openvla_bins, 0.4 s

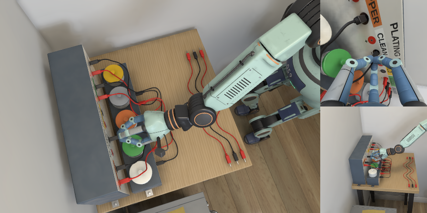R -114 88 857, -91 31 27, -40 -84 -38, 0, tips 0 -8 146, 4 2 142, -7 6 147. Camera 1026, -2 -33 -94

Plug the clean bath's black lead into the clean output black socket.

122 129 127 128 128 128 31 128 129 128 127 128 128 129 127 127
